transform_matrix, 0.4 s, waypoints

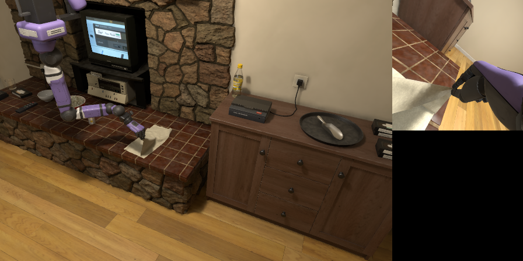R 211 -405 155, 2 -18 -98, 4 -98 18, 0, tips 16 43 123, 21 54 121, 6 36 76, -8 29 65, -17 31 57. Base. Camera -968 -1367 1241, 75 36 -56, 45 -89 3
matrix: 0.999 0.035 0.021 0.211 0.038 -0.984 -0.176 -0.405 0.015 0.177 -0.984 0.155; gripper: 0.000; thumb: 0.016 0.043 0.123; index: 0.021 0.054 0.121; middle: 0.006 0.036 0.076; ring: -0.008 0.029 0.065; little: -0.017 0.031 0.057
base: 0.000 0.000 0.000

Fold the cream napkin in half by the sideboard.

matrix: 0.996 0.081 0.034 0.199 0.087 -0.958 -0.273 -0.482 0.010 0.275 -0.961 0.134; thumb: 0.017 0.066 0.113; index: 0.020 0.037 0.114; middle: 0.007 0.034 0.073; ring: -0.008 0.028 0.063; little: -0.016 0.031 0.058
